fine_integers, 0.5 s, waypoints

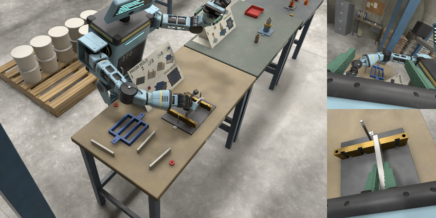R 590 2 929, 1 68 -73, 100 -1 1, 12. L 493 195 1413, 0 -100 -7, -99 -1 15, 110. Base. Camera 1203 -1174 2278, -40 56 -73, 80 59 1
58979,241,92880,-17876,-17808,-7107,1186,49316,19462,141337,13362,-11446,10678,11000,0,0,0

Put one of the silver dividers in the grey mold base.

58961,139,92241,-17641,-17446,-7531,0,49251,19502,141353,13358,-11449,10683,11000,-12,-11,2
